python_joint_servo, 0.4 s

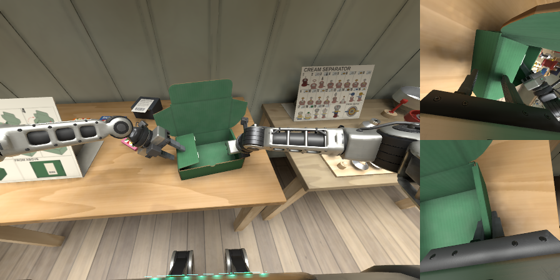R joints 67 38 -97 103 38 -61 69, 489 -122 24, 48 8 -87, 19 -98 1, 9. L joints 77 53 -103 103 105 -36 46, 438 116 80, 12 -63 -77, 15 -76 64, 53. Torso joints 419. Base. Head -2 48. Camera 117 -2 510, 66 -2 -75, -3 -100 0
right.servo_j([1.164, 0.661, -1.694, 1.791, 0.668, -1.073, 1.204])
right.gripper.move(0.009)
left.servo_j([1.347, 0.927, -1.796, 1.795, 1.840, -0.636, 0.798])
left.gripper.move(0.053)
torso.move(0.419)
base.move(0.000, 0.000, 0.000)
head.move(-0.029, 0.846)

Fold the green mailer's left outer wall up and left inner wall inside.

right.servo_j([1.147, 0.648, -1.704, 1.776, 0.627, -1.072, 1.227])
right.gripper.move(0.007)
left.servo_j([1.479, 0.800, -1.899, 1.819, 1.588, -0.740, 1.149])
head.move(-0.031, 0.845)
